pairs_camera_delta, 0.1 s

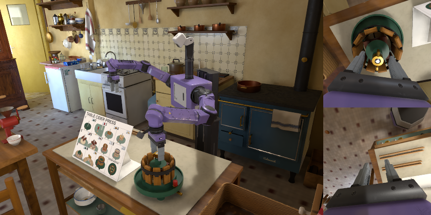R -374 -137 1851, 3 94 35, 76 20 -62, 44. L -19 224 1115, 4 93 36, -44 -30 85, 68. Base. Camera 794, -4 -94 -35

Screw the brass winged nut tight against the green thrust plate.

R: position x=+0 y=+0 z=+0 | L: position x=+1 y=-3 z=-1 rotation rx=-1.9 ry=-33.8 rz=-12.9 | base forward=+0 left=+0 turn_left=+0.0
